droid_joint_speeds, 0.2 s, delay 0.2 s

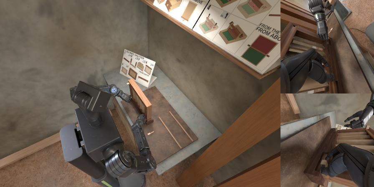R joints 27 7 -82 88 -11 -43 -3, 390 158 77, 65 -1 -76, 5 100 3, 13, tips 13 21 105, 13 57 105, 6 36 60, -8 34 54, -18 33 49. L joints -45 54 20 118 77 -43 -71, 332 372 140, 29 18 -94, -46 89 3, 13, tips 12 -21 105, 13 -58 106, 6 -36 62, -8 -34 56, -18 -32 50. Torso joints 877. Base. Camera 112 -436 1278, 25 57 -78, 88 -46 -5

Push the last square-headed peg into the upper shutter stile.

[0.29, 0.61, -0.09, 0.58, 0.84, -0.02, -0.13, 0.84, 0.000, 0.000, 0.000, 0.000, 0.000, 0.000, 0.000, 0.005, 0.002, 0.000, 0.000, 0.000, 0.000, 0.000, 0.000, 0.02, 0.00, -0.03, -0.02, -0.01, 0.00, 0.00, 0.83, 0.000, 0.000, 0.000, 0.000, 0.000, 0.000, 0.000, 0.000, 0.000, 0.000, 0.000, 0.000, 0.000, 0.000, 0.000, 0.004, 0.000, 0.000, 0.00]
